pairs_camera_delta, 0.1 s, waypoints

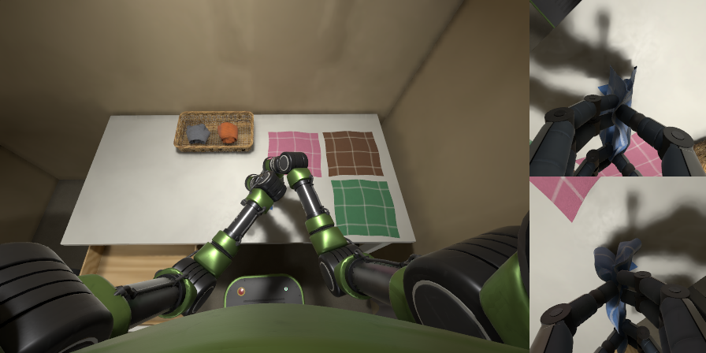R 27 31 969, -5 52 85, 76 58 -31, 0, tips 0 -8 142, 12 8 145, -12 7 145. L -23 82 942, 5 41 91, -76 -58 31, 0, tips 0 6 142, 12 -7 144, -12 -7 144. Base. Head -3 62. Camera 1814, 0 -47 -88

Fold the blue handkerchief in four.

R: position x=+0 y=-3 z=-5 rotation rx=-0.4 ry=+0.0 rz=+0.0 thumb thumb_x=+0 thumb_y=+9 thumb_z=-4 index index_x=+0 index_y=-7 index_z=-3 middle middle_x=+0 middle_y=-7 middle_z=-3 | L: position x=+0 y=-2 z=-4 rotation rx=-0.4 ry=+0.0 rz=+0.0 grip=+1 thumb thumb_x=+0 thumb_y=-8 thumb_z=-4 index index_x=+0 index_y=+7 index_z=-3 middle middle_x=+0 middle_y=+6 middle_z=-3 | base forward=+0 left=+0 turn_left=+0.0
